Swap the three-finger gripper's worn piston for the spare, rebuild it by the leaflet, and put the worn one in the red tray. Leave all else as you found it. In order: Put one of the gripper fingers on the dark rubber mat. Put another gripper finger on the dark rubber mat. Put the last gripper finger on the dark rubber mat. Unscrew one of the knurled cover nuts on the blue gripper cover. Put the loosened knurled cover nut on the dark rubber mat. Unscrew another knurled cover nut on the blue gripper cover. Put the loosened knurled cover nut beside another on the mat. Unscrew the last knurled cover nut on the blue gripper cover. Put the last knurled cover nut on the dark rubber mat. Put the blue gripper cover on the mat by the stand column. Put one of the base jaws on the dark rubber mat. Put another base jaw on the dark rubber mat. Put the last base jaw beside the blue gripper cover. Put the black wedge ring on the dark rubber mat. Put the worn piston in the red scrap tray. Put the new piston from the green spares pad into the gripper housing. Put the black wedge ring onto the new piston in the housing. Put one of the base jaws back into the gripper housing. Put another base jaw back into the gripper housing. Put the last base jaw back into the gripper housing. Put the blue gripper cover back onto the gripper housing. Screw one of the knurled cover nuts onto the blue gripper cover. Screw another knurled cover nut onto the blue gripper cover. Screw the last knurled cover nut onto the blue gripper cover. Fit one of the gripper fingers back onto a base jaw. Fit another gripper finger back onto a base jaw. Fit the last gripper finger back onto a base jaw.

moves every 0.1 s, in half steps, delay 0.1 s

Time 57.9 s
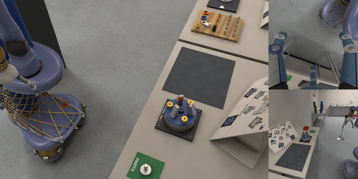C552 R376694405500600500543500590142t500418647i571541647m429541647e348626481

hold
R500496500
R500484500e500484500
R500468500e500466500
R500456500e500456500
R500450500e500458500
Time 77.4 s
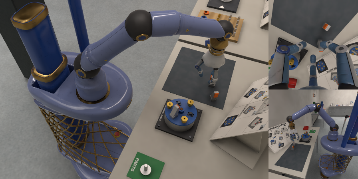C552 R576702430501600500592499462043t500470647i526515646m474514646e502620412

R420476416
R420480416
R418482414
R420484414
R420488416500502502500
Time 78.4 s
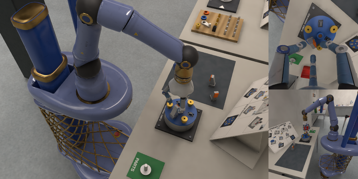C552 R538697390501600500592499460043t500470647i526515646m474514646e466602410

hold
hold
R500512500t500503500i498499500m502499500
R500524500500502500500t500505500i496498500m504498500
R502526500t500505500m504498500
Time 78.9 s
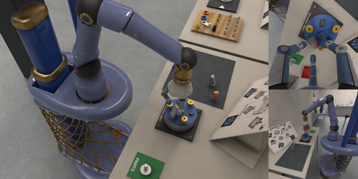C552 R538699390500600500592500460041t500472647i525514646m475514646e466602409

R502524500t500505500i496498500m504498500
R500526502t500505500i496498500m504498500
R500524500t500505500i496498500m504498500
R500514500t500505500i496498500m504498500
R500504500500500500500t500505500i496498500m504498500
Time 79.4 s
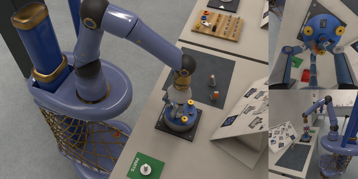C552 R539706390500600500591500459026t500480647i519511647m481511646e469603406

Rt500499500i496497500m504498500
Ri496497500m501500500
Rt500501500i499500500m501499500
Rt500511496i490495495m510494495
Rt500517493i483491490m518489490
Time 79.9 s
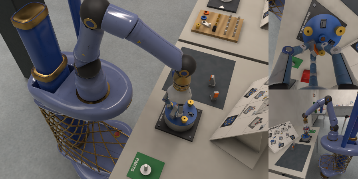C552 R539706390500600500591500459022t500481647i516509647m483510647e469604406

Rt500516492i482489488m519489488
hold
Ri484490490
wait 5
R500496500
hold
hold
R500494498
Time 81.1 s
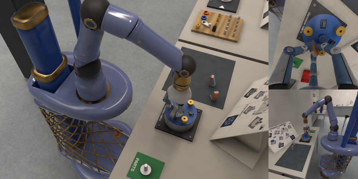C552 R539706390500600500591500459018t500484646i514508645m485510646e469604406

R500488500
R500466500t500516492i482490489m518487488
R504448506t500515493i484491491m517488490
R523448531
R545458559t500517492i481490489m519486488
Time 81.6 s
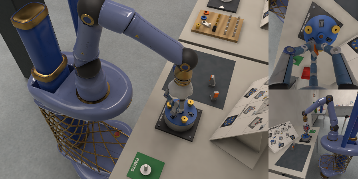C552 R541697393500600500591500459018t500484646i514508646m485510646e468602410

R562478584t500519490i479489487m521485486
R572500598t500521488i477487484m524484483
R575514604
R573520602
R571526602t500520489m524483483e580540502
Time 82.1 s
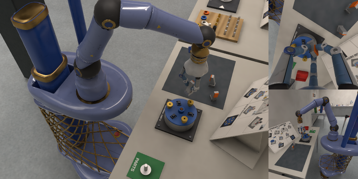C552 R559696419499600500591501459017t500484646i513508645m485510646e483608410

R573532602
R572536600
R572538600
R570540598
R570544596
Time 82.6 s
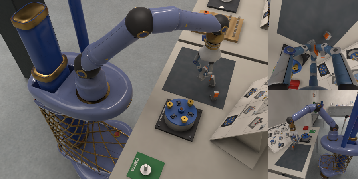C552 R579706446499600500591501459017t500484646i513508645m485510646e506623418

R568548592
R564552588i478488486
R546552563
R527548537
R512536512
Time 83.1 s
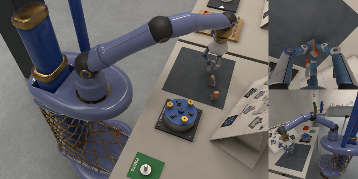C552 R592718465499600500591501459017t500484646i513508645m485510646e520639431

R504526502
R500512500
hold
hold
Rt500516492i483491490m518487488
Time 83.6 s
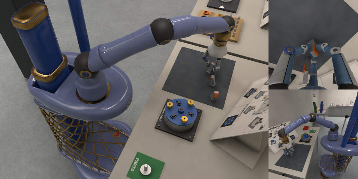C552 R593723466500600500591500459017t500484646i513508645m485510646e522642432

Rt500505498i494497497m507495497
R500500500500498500500t500499500i501500500m499500500
Rt500499500i501501500m499501500
R500500500t500499500i501501500m499501500
R500496500t500498500i501501500m499501500
R500478498t500494500i505503500m495502500
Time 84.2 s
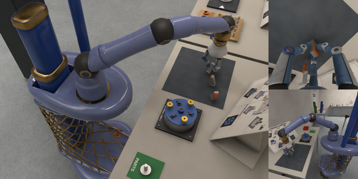C552 R593723466500600500592500460022t500481647i515510646m483512646e522642432

R500458498t500489499i509504500m491504500
R500444500t500491500i508504501m493503500e494490496
R498440496500504500500t500495500m496501500e492486496
R485452472500532502500
R469462445500562502500
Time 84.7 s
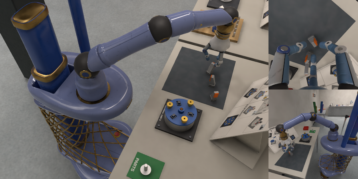C552 R593710465500600500590500456040t500471646i524514646m476515646e520639431

R454472423500588500500i501500500
R446478411500604500500
R442484405500612500500
R444488405500612502500
R444492405500612502500e443454477
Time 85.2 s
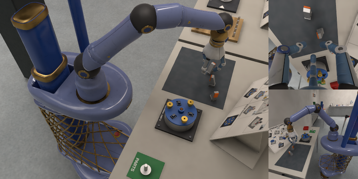C552 R578704440500600501510501400041t500471647i525514647m475514646e502618422

R446494407500610502500
R444496407500610502500
R444498407498612502500
R446504407498610500500
R448510411500604500500
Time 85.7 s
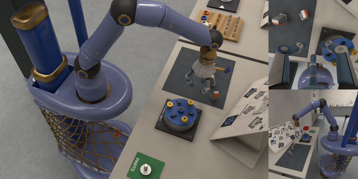C552 R564704417500600500424501434041t500471647i525514647m475514646e490610419

R458514431500582502500
R471518453500556502500
R487514478498528502500
R496504494498508500500
hold
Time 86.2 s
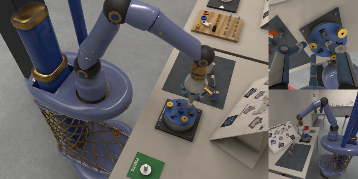C552 R556707403501600500401501485041t500471647i525514647m475514646e485607418

hold
R500510502t500505500i496498500m504498500
R500518502
R500520502t500505500i496498500
R500520500t500505500i495498500m504498500
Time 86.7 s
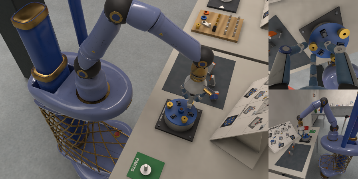C552 R556710404500600500401500485033t500476647i521512647m479513646e486608418

R498512500t500505500i496498500m503498500
Rt500505500i496497500m504498500
Rt500505500i496497500m504498500
R500500500t500500499i496497500m504498500
Rt500500499i500500499m504497500
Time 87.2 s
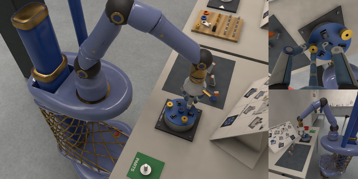C552 R556712404500600500401500485023t500480647i517510647m484510647e487608418

Ri500500499m501499500
Rt500510497i489494495m508495496
R500502500t500516494i480489490m516491491
Ri482489491m515491491
Rt500515493i481488489m517490489
Rt500517492i479487487m520488488
Rt500519490i476486484m522487485
R500500502500498502500t500521488i474485482m524486483
R500500502500492502500t500521489
R500500502500478500500i474485483
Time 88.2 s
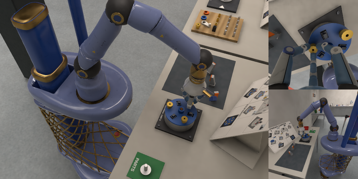C552 R556712404500600500401500484019t500483646i515509646m486509646e487609418

R498500502500460500500
R498500502500434500500e496500482
R500500502502406500500
R500500502502388500500
R500500502500384500500
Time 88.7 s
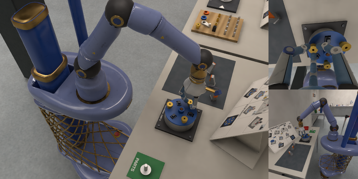C552 R556712404500600500421500439018t500483646i516509646m486509646e487609414

R498500502500384500500
R498500502500386500500
R500500502500384502500
R500500502500384502500e497506470
R500500500500384500500
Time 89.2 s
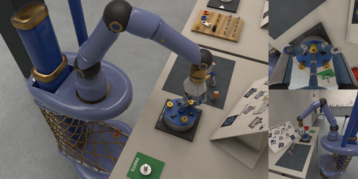C552 R556712404500600500529500404018t500484646i515509646m485510646e485610407

R498500500502384500500
R500500502500386502500
R500500502500386502500
R500498502500386500500
R500500500500384500500e495512466
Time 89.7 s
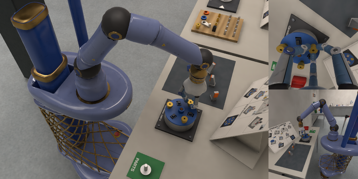C552 R556712404500600500598500482018t500484646i514509646m484509646e484611401

R500500500500384500500
R502498502502384500500
R502500502500384500500i477485484m527486482
R502500502500384500500
R502498502500384500500e499522458
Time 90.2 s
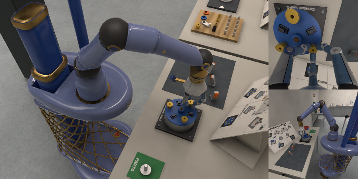C552 R556712404500600500569500572018t500483646i514509646m484508646e483614393

R502500502500384500500
R502500504500384500500
R502498504500384500500
R502498504500384500500e499532458
R502500506502386500500m526488483
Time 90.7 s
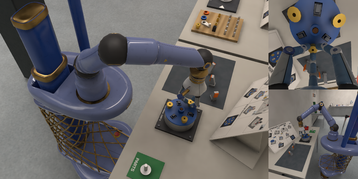C552 R556712403500600499467500594018t500482646i515508646m485508646e483620383

R502500506502412500500
R502498506500456500500
hold
Ri474487483m524486483
hold
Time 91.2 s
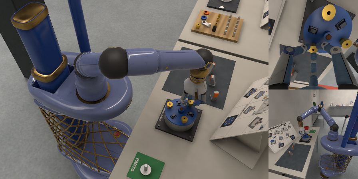C552 R556712403500600499418500557018t500483646i516507646m486509645e483626377

R500500500500500500500
hold
hold
hold
R500500500500500500500i473488483m524485483
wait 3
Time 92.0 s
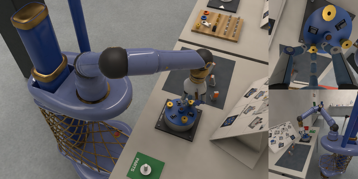C552 R556712403500600499417500556018t500483646i515508646m486509646e483626377

R500500502502504500500t500515493i480491489m518489489
R502498504502508500500t500504498i494497497m505497497
R502498504502520500500t500499500i501500500m499500500
R500500504500538500500t500499500i501500500m499500500
R500500504500570500500t500498500i500501500m498500500
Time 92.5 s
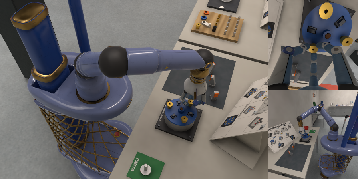C552 R556712403500600500427500569023t500481647i519508647m485510646e483624378

R500500502500602500500i500502500m497501500
R498500500500616500500t500497499i502502499m496502500e499472536
R498498500500616500500m497502500
R500498498500618500500t500498499
R500500500500618500500t500499500
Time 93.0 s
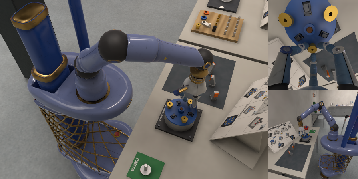C552 R556712404500600500512500599029t500477646i520510646m482512646e483618386

R500500500500618500500i501501500m499500500
R500498498500618500500m499500501e503484532
R500498498500616500500m498500501
R500500500500616500500
R500500500500618500500
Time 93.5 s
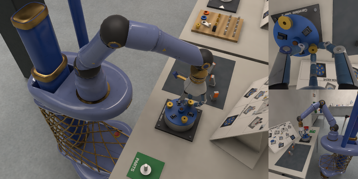C552 R556712404500600500598500522031t500476646i521511646m480512647e484612398

R500498500500616500500
R500498500500616500500e501492524
R500500500500616500500
R498500498500616500500
R498500500500616500500
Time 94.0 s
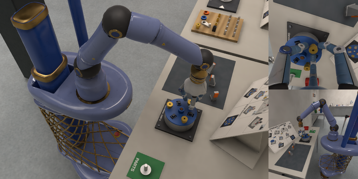C552 R556712404499600500563501422032t500476646i521511646m479512647e485610406

R500500500500618500500
R500500500498616500500
R500498500498616500500e502496518
R500498500500618498500
R500500498500616500500
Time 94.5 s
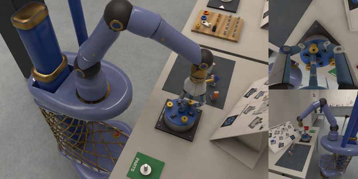C552 R556712404500600500457500410032t500476646i521511646m479512647e486609412

R500500500500618500500
R500500500498618500500
R498498500498610500500
R500498500500568500500
R500500500
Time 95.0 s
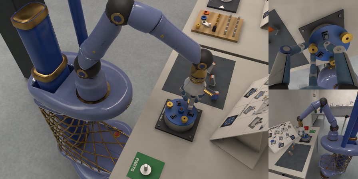C552 R556712404500600500402500480032t500476646i521511646m479512647e487608417

hold
hold
Rt500502501i498500501m503498500
R500500500500496500500t500504501i496498501m505497500
R500500500500494500500t500505500i496498500
R500498500500492500500t500506500i495497500m505497500
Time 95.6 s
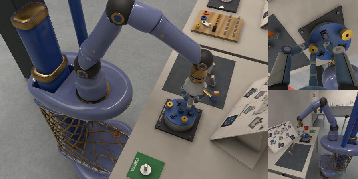C552 R556712404500600500402500483026t500479647i519511647m482510647e487608417

R500498500500482500500t500506500i495497500m505497500
R500500500500464500500t500501499i499499499m501499499
R500500500500430500500t500506497i493495496m507496496
R500500500500400500500t500511494i487492492m514493492e493500478
R500500502500386500500t500514493i483490490m518491490
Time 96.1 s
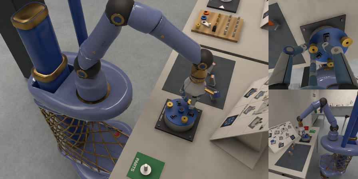C552 R556712404500600500412500453022t500481647i517510647m484509647e487608416

R500498500500384500500i484490491
R498498500500384500500
R498498500502384500500
R500498500502382500500
R500498502500382500500e495504472
